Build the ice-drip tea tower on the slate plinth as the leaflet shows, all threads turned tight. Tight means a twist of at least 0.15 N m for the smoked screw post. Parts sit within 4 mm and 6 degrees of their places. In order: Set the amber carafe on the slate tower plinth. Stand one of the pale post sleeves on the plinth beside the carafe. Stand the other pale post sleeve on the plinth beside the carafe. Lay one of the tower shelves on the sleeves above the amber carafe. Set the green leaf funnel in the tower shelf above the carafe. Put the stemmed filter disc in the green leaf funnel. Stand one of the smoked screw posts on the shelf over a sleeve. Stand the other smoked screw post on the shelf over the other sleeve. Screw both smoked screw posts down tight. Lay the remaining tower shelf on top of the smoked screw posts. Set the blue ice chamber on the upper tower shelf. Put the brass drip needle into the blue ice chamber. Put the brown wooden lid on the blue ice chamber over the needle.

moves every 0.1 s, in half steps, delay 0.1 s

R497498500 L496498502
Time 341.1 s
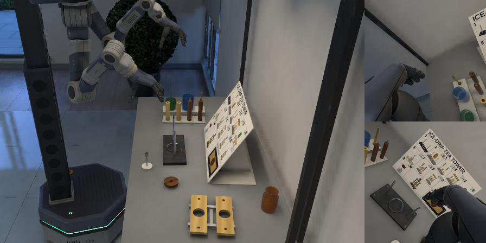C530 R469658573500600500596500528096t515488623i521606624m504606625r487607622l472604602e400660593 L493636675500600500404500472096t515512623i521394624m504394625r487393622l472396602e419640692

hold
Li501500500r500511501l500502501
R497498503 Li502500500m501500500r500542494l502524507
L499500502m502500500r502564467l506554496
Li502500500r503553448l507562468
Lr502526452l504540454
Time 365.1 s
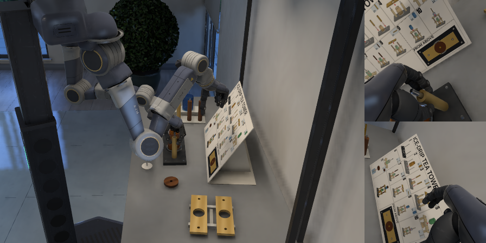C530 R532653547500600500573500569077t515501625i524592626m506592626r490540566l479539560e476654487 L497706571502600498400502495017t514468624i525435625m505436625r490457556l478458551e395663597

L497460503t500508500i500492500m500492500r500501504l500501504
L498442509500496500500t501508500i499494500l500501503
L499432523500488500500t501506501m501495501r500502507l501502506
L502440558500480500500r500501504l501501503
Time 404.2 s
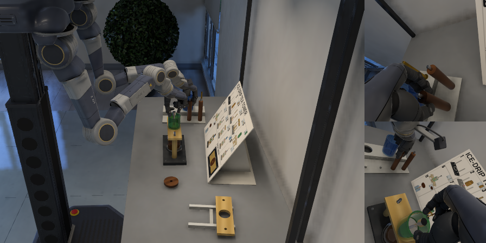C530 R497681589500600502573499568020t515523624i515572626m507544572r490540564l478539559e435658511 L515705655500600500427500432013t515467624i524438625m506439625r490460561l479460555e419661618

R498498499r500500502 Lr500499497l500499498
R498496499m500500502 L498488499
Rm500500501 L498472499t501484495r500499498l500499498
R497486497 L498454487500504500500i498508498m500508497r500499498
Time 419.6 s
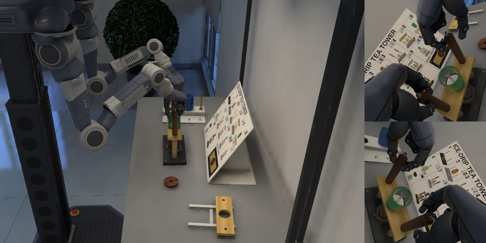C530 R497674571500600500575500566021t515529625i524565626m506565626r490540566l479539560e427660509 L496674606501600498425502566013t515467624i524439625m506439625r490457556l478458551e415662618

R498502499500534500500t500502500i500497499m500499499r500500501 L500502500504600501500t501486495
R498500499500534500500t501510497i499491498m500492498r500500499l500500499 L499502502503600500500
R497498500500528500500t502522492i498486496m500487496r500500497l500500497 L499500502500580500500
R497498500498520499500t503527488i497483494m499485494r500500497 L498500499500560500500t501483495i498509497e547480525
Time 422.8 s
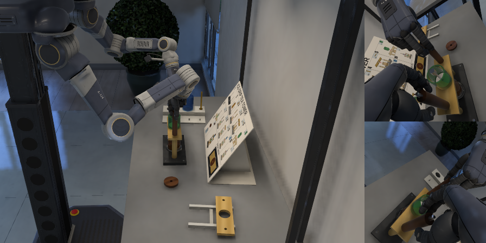C530 R498674571501600499454501589024t515528624i523567625m506567625r490540562l478540555e456645504 L496675607499600500442499582024t513473624i525434625m507433625r490457556l478458551e420640670

R500498500502396501500 L497498497501398498500
R500498500500396500500r500500502l500500502 L497496497500398500500r500501502l500501502
R499498502500398500500r500500502e562424554 L497498497500398500500t501500500i499499500r500501504l501502503
R497498500502402501500r500500502e556418549 L497500497503402500500r501503505l501502506
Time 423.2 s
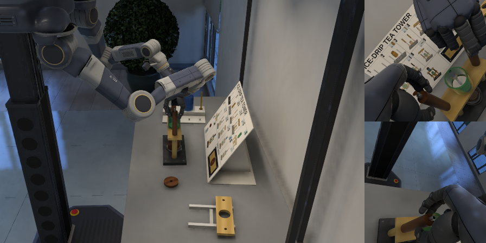C530 R498674571500600500405500530024t515528624i523567625m506567625r490540564l478540558e471630514 L496674606500600499402500518024t514473624i524434625m507433625r490458558l478459553e412652656

R500496497502436501500r500500502l501500501 L496502499503436500500t501501500r500501506l500501504
R501498498500478500500l501500501 L496502499502476501500r500500504l500500503
R497500500 Lr500499503l500500502
Rl500499501 Lr500500502
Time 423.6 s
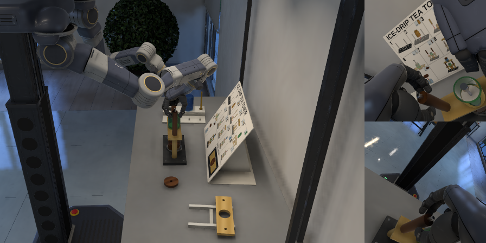C530 R498674571500600500400500502024t515528624i523567625m506567625r490540566l479540559e475623519 L496674606500600499401500489025t514473624i524433625m507433625r490459564l478460557e414656649

Lr500500502
Ll500500501
Lr500500501
L497502497
hold
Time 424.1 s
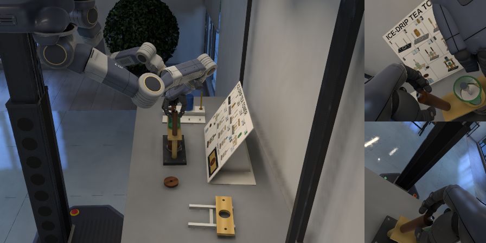C530 R498674571500600500400500502024t515528624i523567625m506567625r490540566l478539560e475623519 L496675606500600500401500489025t514473624i524433625m507433625r490460566l478460559e414655649

Ll501501501
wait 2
Rt500503500i500496500m500495500 Lt501496500i500504500m500504500
R498500499500504500500 L497500500500504500500
R498500499500506500500m500495500 L497500500500506500500i500504500
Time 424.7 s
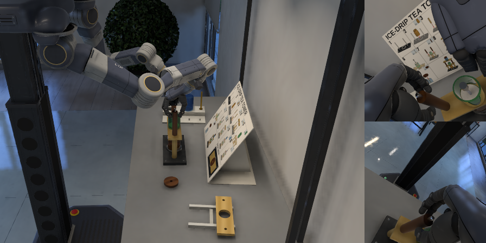C530 R498674571500600500400500503020t515529624i523565625m506564625r490540566l478539560e475623518 L496675606500600500400500490020t515471624i524436625m507436625r490460566l479461560e413655649

R497500497500506500500t500502501i500496500m500496500 L498500499501506498500t500497500i500499500m500504500
R497500497500506500500t500502501m500501500 L497500497500506500500t500497501i500499500m500504501
R498500499500512500500t500499500i500501500m500499499 L496500499500512500500
R498500499501540498500t501511496i499497498m500494497r500500498l501501499e492516469 L497500500500540500500t501492497i499506498m499504498r500500499l500500499
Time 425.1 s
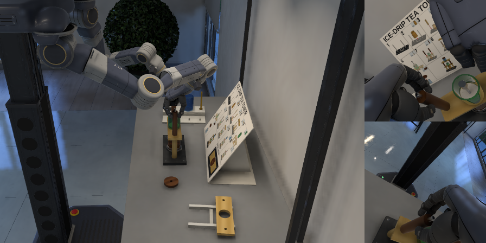C530 R498674571500600500400500510017t515530625i524562625m506563625r490540566l478539560e474624517 L496675606500600500400500497017t515469625i524435625m507438626r490460566l479461560e413655651

R497498497501572498500t502519493i499492497m499489496r500500497l501500497 L498498499500570500500t502481493i498512497m499509495r500500497l500500497
R495498496500592500500t502520493i499490497m499489496 L498498499500588500500t502477490i498513496m499511494l501500497
R495498496500600500500t503522492i499489497m499488495r500500497l501500497 L497498500500598500500i498513496r500500497
R495498496500602500500t503525490i498489496m500487494r500500497l501500497e438560438 L497498500500600500500t501476490m500511495r500500497l501499497
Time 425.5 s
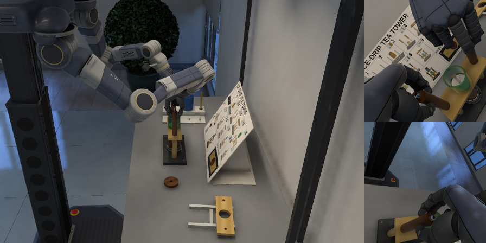C530 R498674571500600500426500568013t515532623i524560624m506561625r490540563l479539557e466635504 L496675607499600501417499556013t516466624i523437625m506439625r490460563l479461557e415645666

R497498497501604498500t504527489i498489496m500486494 L497496500497600500500i498514495
R495498496500604497500t504528488i498487495m499485493r500500497l500500498 L497496500497602500500r500500497
R495498496498604499500t504527489i498488496l500500498 L497496497500602500500t501478491i499513496r500500497l500500498
R495498496500604500500t504525490m499485494r500501497 L497496497500602500500t501479492l500500498
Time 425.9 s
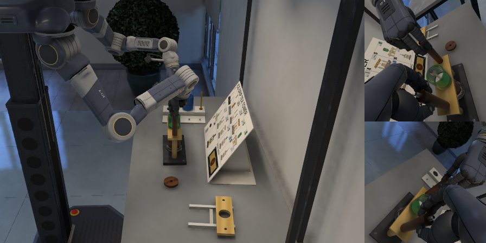C530 R498674571500600499496501600012t515533623i524560625m505561625r490540560l479539554e449649496 L496675607500600501479499598013t516466624i524437625m506439625r490460560l479460554e429633673

R496496499501604498500t503523491i497489496m500486494l500501498 L496496499499602502500t501480492i498512496m500511495r500499497l500500498
R496498499498604499500t503521492m501487495r500501498 L496496499500602500500t501482493i498511497m500510495l500499498
R496498499498604499500t502519493i498490497m501488495 L496496499500602500500t502483493i498510497e595452455
R496496499498604499500t501517494m501489495r499501499l500501499 L496496499502602501500t502483494m499509496r499499499
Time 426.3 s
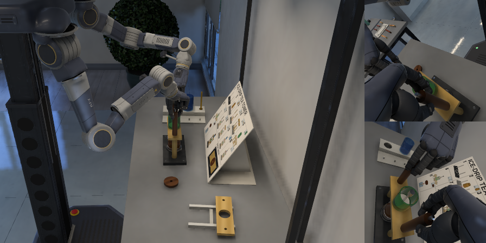C530 R498674571499600500569500573013t516533624i523561625m506561625r491541557l479540552e432658502 L497675607500600499553500585013t514466624i524438625m507438625r490459557l479459552e449624667

R496498499498604499500t501516494i499491497r499501499 L496496499503602500500t502483494i498509497l500499499
R496498499498604499500t501515495m499490496l500501499 L496496499503602500500r499499499e572458436
R496496499498598499500i498492497r500501499 L496496499502594501500t502485494i499508497m500508496r500498499e564444445
R496496499498562499500t501514495l500501500 L497496500502558501500t502486495i499507498m500506497
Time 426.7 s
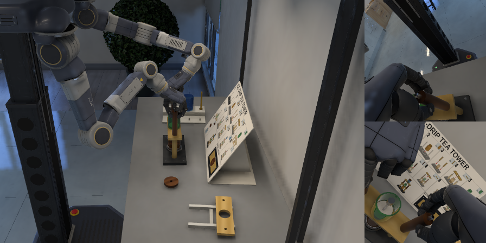C530 R498674571500600501600500504013t516533624i524561625m506561625r490542556l478541551e434658509 L497676606500600500597500526014t514467624i523438625m505439625r490458556l478458551e464614654

Rt500515495r500501499 L497496500500520500500t502483494i499508497m500507496
R496496499497504500500t500516494 Lt502479492i498511496m500510495
Rt500517494i498491497m500490496 L496496502501500498500t503477491m500511495
Rt500518494m500489495 Lt503475490i498513496m500513494
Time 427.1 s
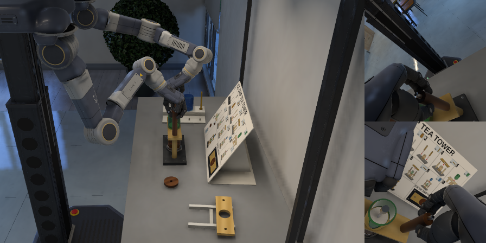C530 R498674571500600500600500494013t516533624i524561625m506561626r490543556l478542551e436658511 L497676606500600500599500516013t514467623i523438625m506439624r490457556l478458551e466613653

Rt500513496i499493498m500492497 Lt502481493i499510497m500510496
R497494497t500505499i500498499m499497499 L496494502t501493498i500503499m500503499
R497494497500490500500t500499500i500501500m499501500 L496494502500492500500t500501500i500499500m500499500
R497496497499454502500t500498500i500502500m500502500 L497496500500456500500t500502500i499497500m500498500e480508525
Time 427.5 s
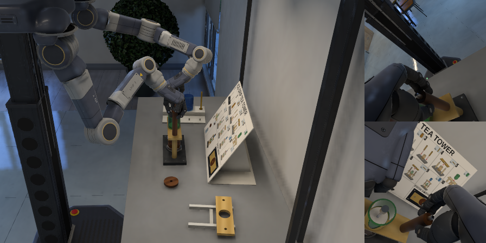C530 R498674571500600500600500496015t516532624i524562625m506562626r490543556l478542551e436658510 L497675606500600500598500518015t514468624i524438625m506438625r490457556l478458551e465613653

R497500497499416502500t500497500i500503500m500504500e471506464 L497498500501416498500t500503500i499496500m500497500
R496500499500398500500t500496500i500503500m500504500 L497500500501400498500m500497500
R497500500500394500500t500497500i500503500 L497500500500398500500t501502500e429536563
R500500500501394498500 L497498500498398499500t501502500r500501502l500501501
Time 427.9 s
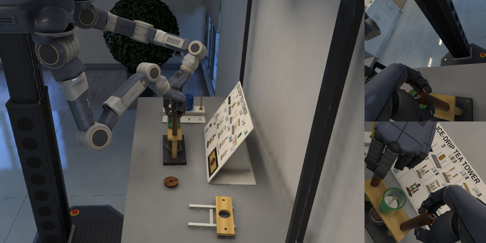C530 R497674571499600499579501561023t516528624i524566625m506566626r490543556l478542551e432658503 L496675607500600501565499576022t514471624i523434625m506435625r490457556l478458551e454618665

R501500498503394500500i499500500m500501500r500500501 L497498500498398499500t501502500i501499500m500499500r500504504l501502505e413538554
R500500497502394501500t499499500m500502500r500499502l500500503 L498498499498398499500t500502500m500499500r500501505l500501504
R500498497500394500500i499500500r500498506l501498505 L497498497500400500500m500498500r500501503l501502504e413532536
R498498499502394501500i500501500r500499504l501497505 L496498499500400500500i500499500r500499505l500501504
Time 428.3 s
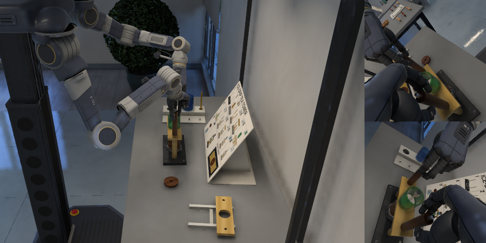C530 R498674571501600499512501599025t516527624i523567625m506568626r490542558l478541553e445651496 L496675607500600501493499600025t515473624i524433625m506433625r490459560l478460555e434626676

R498498499502394501500r500497504l501498505 L496500499498400499500l501501504
R500498500502396501500r500498503l500500503 L494500498498400499500l500499503
R500498500502398501500r500499503l500500502 L495498496500402500500r500500502l500500502
R499496502502398501500r500500502l500500502 L498498496500402500500l500500501
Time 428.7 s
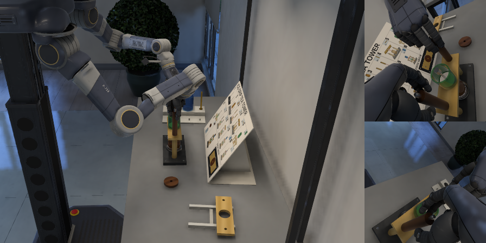C530 R498674571501600500437501578026t515527624i523568625m506568626r490539563l478540558e464637501 L495675606500600500426500568026t515473624i524432625m506432625r490459564l478461559e420634676

R499498502502398501500r500500502 L500498497500400500500r500501501
R498498499500398500500r500500502 L498498499500398500500r500501501
R498498499500402500500r500501501e540438572 L497500500503402500500
R498498499500436500500r500501501 L496502499503436500500
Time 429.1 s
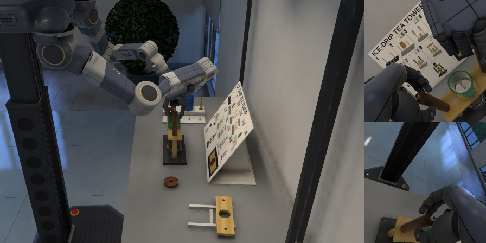C530 R498674571500600500401500512026t515527624i523568625m506568626r490539565l478539560e475624516 L496675606500600499400500499026t515473624i524432625m506432625r490460566l478461559e417649660

R498498499500476500500
hold
R498498499 L497500500
Rt500502500i500497500m500496499 L497500500502500501500t500499500i500502500m500503500
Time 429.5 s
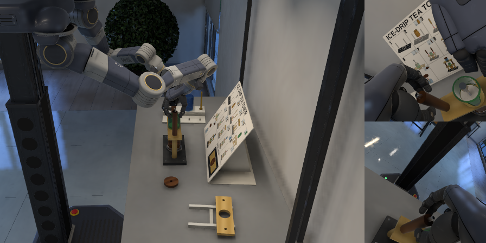C530 R498674571500600500400500501026t515527624i523568625m506568626r490540566l478539560e476622518 L496675606501600500401501489026t515473624i524432625m506432625r490460566l478461559e418651657

R498500499500502500500t500504500i500495500m500494499 L497500500502502501500t500497500i500504500m500505500
R497500500500504500500 L498500499500504500500
R497500500500506500500t500504500i500495500m500495500 L498500499500504500500t500497501i500504500m500505500
R497500497501506498500t500503500i500496500 L497500497500506500500t500498501i500504500m500504500
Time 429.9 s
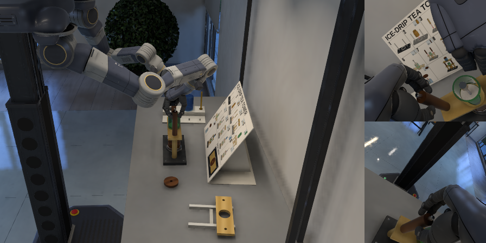C530 R498674571500600500400500505017t515530624i523562626m506562625r490540566l478539560e475622518 L496675606500600500400500491018t515470624i524437625m506437625r490460566l478461560e418650658

R497500497501506498500t500501500m501500500 L497500497500506500500t500497500i500504500
R498500499500512500500t501509497i500496498m500496498r500500499l501500499 L496500499500510500500t501497499i500501500m500502499
R498500499500538500500t502520493i499491497m500491496r500500497l501500497 L496500499500538500500t502486496i499506498m500507497r500500498l501499498e497476537
R497498497500570500500t503523491i498489496m499488495 L497500500502568501500t502477491i498512495m500512494r500500497
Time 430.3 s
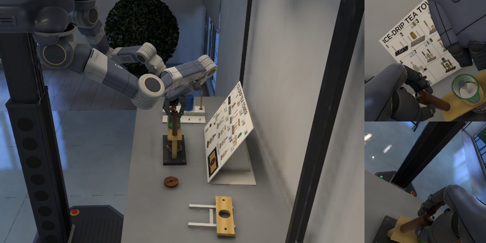C530 R498674571500600500402500519014t515532624i524561625m506562625r490540565l479539559e474625514 L496675606500600500400500506015t516468624i524437626m506438625r490460566l479461559e417648662

R497498497500590500500t502517494i498491497m499491496r500500497 L497498500500586500500t502476491i498513495m500513494l501500497
R495498496500598500500t502517494r500500497l500500498 L496498499499596502500i498513495r500500497l500500497
R495498496501602498500t502518494m500491496l501500498e439558436 L496498499499600502500m499513494r500500497
R497498497501600498500t503521492i498489496m500489495r500500497l501500498 L497498500499598502500l500500498
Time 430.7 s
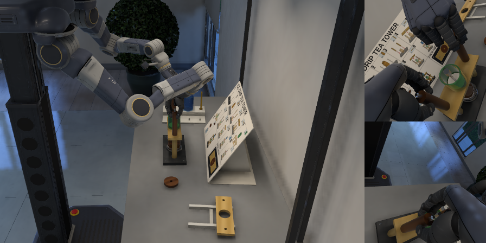C530 R498674571500600500439500579013t515533623i523561625m505561625r490540561l479539556e463638500 L496675607499600501428499569013t515467624i525438625m506438625r490460562l479460556e421632677

R497498497500598500500t503523491i498488496m500488495r500500497l500501498 L497498500498596499500t502479492i497512496r500500497l501499498
R497498497500600500500t503522492l500500498 L498498499498596499500t502480493m500513495l501499498
R497498497498602499500t503521492i498489496m500489495r500501497l500500498 L498498499499598502500i497511497m500512495r500499497l500499498
R496498499498602499500l500501498 L498498499499602502500t501481493l500500498
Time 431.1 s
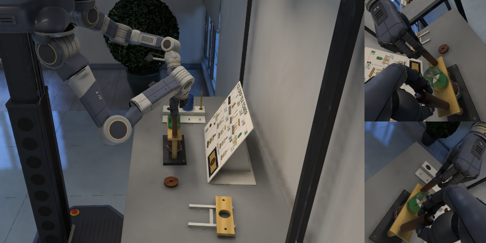C530 R498674571500600500511500599013t515533623i523561625m506562625r490540558l479540553e445650496 L496675607500600500492500600013t515467624i524438625m506439625r490460559l479459553e435624677

R496498499500602500500t502519493m500489495 L498498499500602500500t501482493r500499498l500500498
R497498497500604500500 L497498497500602500500t501484494i498510496m500511495l500499498e590466449
R496498499498604499500t502518493i499490496m500490495r499501499l500501499 L497498497500600500500t501488496i499508497m500509496r499499499
R496498499498604499500t502517494 L498498499501600498500t501490497i499506498m500507497r499499499
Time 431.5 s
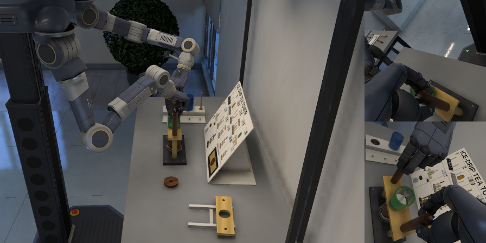C530 R498674571500600500578500562013t515533624i524561625m506562625r490541557l478541552e431658502 L496675606500600500564501577014t515468624i524439625m506439625r490459557l478459551e454618666

R497498497498604499500r499502499e521500531 L498498499501602498500t501488497r499499499e573464431
R498496499498602499500t502518493m499489495 L498498499501600498500t501487496r500498499
R498496499498574499500 L498498499502570501500
R498496499498532499500t502520492i497488496 L498498499502528501500i499507498
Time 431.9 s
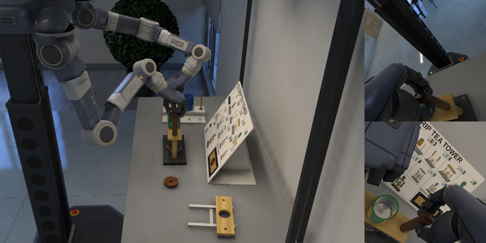C530 R498675571500600500600500497013t516533623i524561625m506562625r490542556l478542551e436658509 L497675606500600500598500519014t515468624i524438625m506439625r490457556l478458551e466612653

Rm499489495
hold
Rt502518493i498489496m500490495 Lt500489497i499506498
R497494497t501508497i499495498m500495498 L497496500t500495499i499503499m500503499
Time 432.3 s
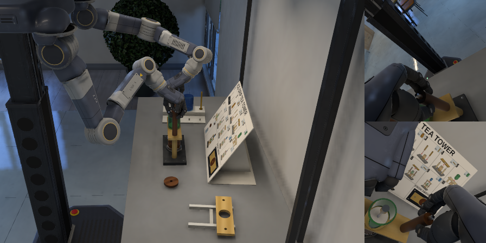C530 R497675571500600500600500494013t516533623i524562625m506561625r490543556l478542551e437657510 L497675606500600500599500517014t515468624i524438625m506439625r490457556l478458551e466611653

R497494497500498500500t500499500i501500500m500501500 Lt500501500i500499500m500499500
R497494497500468500500t500498500i500502500m500502500 L497496500500470500500t500502500i500498500m500498500e488504516
R497498497499426502500t499497500i500503500m500503500 L496498499501428498500t500503500i500497500m500497500
R497502497499400502500t499497500i499504500m500504500 L496500499500404500500t500504500i500496500m500497500e447528560
R496500499502394501500i500502500 L497500500498400499500m500497500
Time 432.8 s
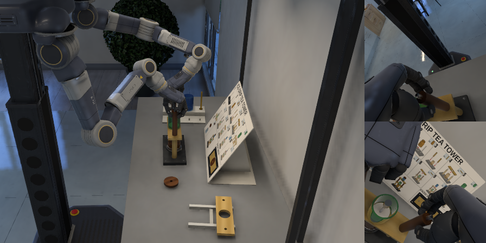C530 R498674571499600499595501530019t516530624i524565625m506564625r490543556l478542551e432658505 L496675606500600501587500550020t515471624i524436625m506436625r490457556l478458551e459615661

R498500499502394501500e521486457 L497498500498400499500m500497500r500501501l500500501e425532565
R500500500501394498500 L497498500498398499500r500502504l500501504
R498500499503394500500t500499500r500499502l500499501 L498500499500398500500t500501500r500501503l501503504e414532550
R498498499502394501500i500501500m500501500r501497503l500500503 L497500497500400500500r500502506l500501504
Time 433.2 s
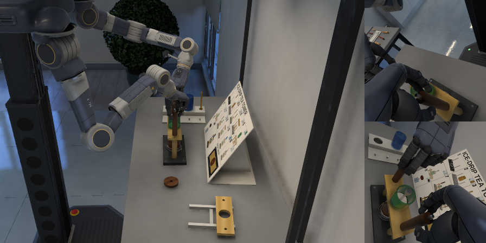C530 R498674571501600499546501589023t516528624i524567625m506566625r490543556l478542551e440653496 L496675607500600501527499596025t515473624i524433625m506433625r490458558l478459553e441622674

R500498497502396501500t499498500r500498506l500499504 L496498499500402500500r500501504e419524532
R500498500502398501500t499498501r500499504 L496498499498402499500r500500504l500500502
R499498502502400501500r500500503l501498505 L496498499498404499500r500500503
R499498502502402501500r500500502 L494498498500408500500l500500502
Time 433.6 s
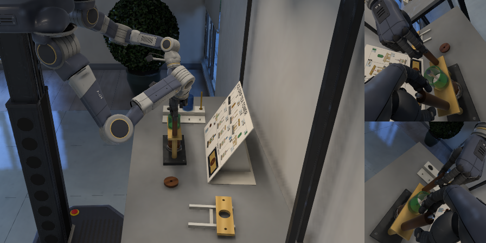C530 R498674570501600499470501595026t515526624i524567625m506567625r490540561l478541555e458641496 L496676607500600501454499589026t515474624i524433625m506433625r490459563l478460556e425627679

R500498500502404501500r500500502 L495500496500408500500r500500502l500500502
R498498499500400503500r500500502l500500502 L498500496500404500500r500500502
R498498499499398502500r500500502 L500498497500400500500
R500498500500396500500r500500502 L498498499501398498500l501500501
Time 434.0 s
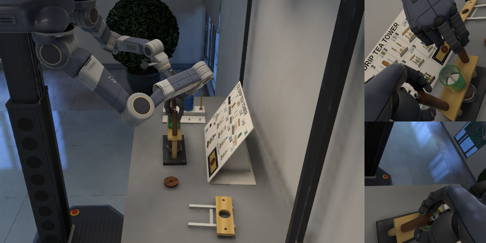C530 R498674571500600500408500539027t515526625i524567625m506567625r490540564l478539559e472628510 L496675606500600499404500527026t515474624i524433625m506433625r490459566l478460558e418641670

R500498500502416501500r500500502 L497500500503416500500
R498498499500458500500 L496502499502456501500
L496502499
hold
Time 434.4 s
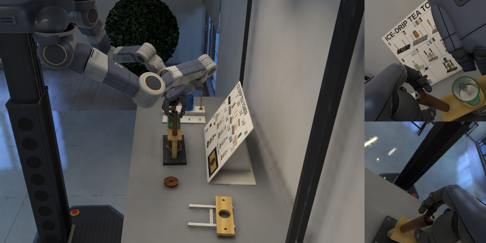C530 R498674571500600500400500502027t515526625i524567625m506567625r490540566l478539560e475622518 L496675606501600499401500489026t515474624i524433625m506433625r490459566l479460559e419649660

hold
R497500500500502500500t500506500i500495500m500496501 L498502499502502501500t500496500i500505500m500505500
R497500500500504500500 L498502499502504501500
R498500499500506500500t500506500i500495500m500495500 L498500499500506500500t500496500i500506500m500505500
